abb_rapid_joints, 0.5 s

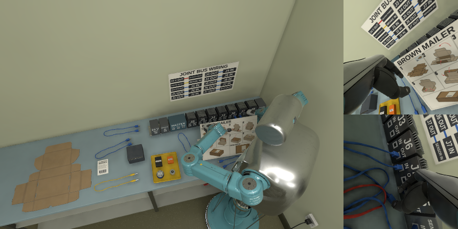R joints -23 69 -33 81 157 26 -86, 232 -599 39, -7 -33 -94, 98 -21 0, 14, tips 14 26 124, 15 67 125, 6 43 74. L joints 73 5 -96 101 36 -72 73, 385 -109 273, 0 0 -100, -85 52 0, 17, tips 15 -25 124, 15 -69 125, 7 -43 74. Torso joints 531. Base. Camera 72 660 1492, 40 -49 -78, -82 -58 -5
T_ROB_R: MoveAbsJ [-22.9,68.6,-32.7,81.2,156.5,25.7,-85.9], vmax, fine, tool0;
T_ROB_R: g_MoveTo 14.1;
T_ROB_R: Set_thumb [14.5,26.2,123.9];
T_ROB_R: Set_index [15.4,67.4,125.3];
T_ROB_R: Set_middle [6.0,43.4,73.7];
T_ROB_L: MoveAbsJ [73.3,4.8,-96.4,100.6,36.2,-72.4,73.3], vmax, fine, tool0;
T_ROB_L: g_MoveTo 16.6;
T_ROB_L: Set_thumb [14.7,-24.6,124.0];
T_ROB_L: Set_index [14.8,-68.9,125.4];
T_ROB_L: Set_middle [6.5,-43.5,74.0];
Set_torso [531.2];
Set_base [0.0,0.0,0.0];

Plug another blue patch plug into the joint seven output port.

T_ROB_R: MoveAbsJ [-19.5,63.5,-33.5,75.1,153.5,23.1,-86.9], vmax, fine, tool0;
T_ROB_R: Set_thumb [14.5,26.1,123.5];
T_ROB_R: Set_index [15.3,67.0,125.2];
T_ROB_R: Set_middle [5.8,43.7,73.4];
T_ROB_L: g_MoveTo 16.3;
T_ROB_L: Set_thumb [14.7,-24.3,124.2];
T_ROB_L: Set_index [14.7,-68.5,125.4];
T_ROB_L: Set_middle [6.5,-43.7,74.1];
Set_base [0.1,0.0,0.0];
